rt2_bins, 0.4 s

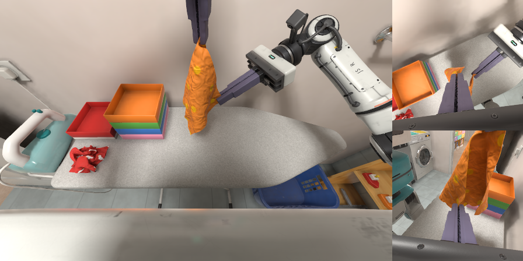R 430 -70 1091, -29 82 -49, 95 32 -2, 2. L 447 -9 1241, 28 -9 -96, -29 -96 0, 2. Base. Head 0 55. Camera 142 0 1343, 57 0 -82, 0 -100 0

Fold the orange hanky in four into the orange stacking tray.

0 133 121 128 112 125 121 252 133 135 122 131 136 184 255 128 128 128 128 128
